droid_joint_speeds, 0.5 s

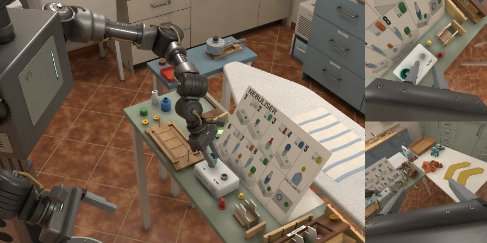R joints 30 107 -20 143 -41 -18 -52, 450 -425 470, 81 15 -56, 16 -99 -3, 110. L joints 69 29 -89 93 -57 -37 -57, 609 147 140, 46 -15 -88, -31 -95 0, 33. Torso joints 916. Camera 705 -917 1213, -14 75 -65, 98 18 -1

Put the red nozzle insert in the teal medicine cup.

[-0.01, 0.00, 0.01, 0.00, 0.00, 0.00, 0.00, 0.00, 0.00, -0.19, -0.10, -0.39, 0.34, 0.41, -0.82, 0.70, 0.000]
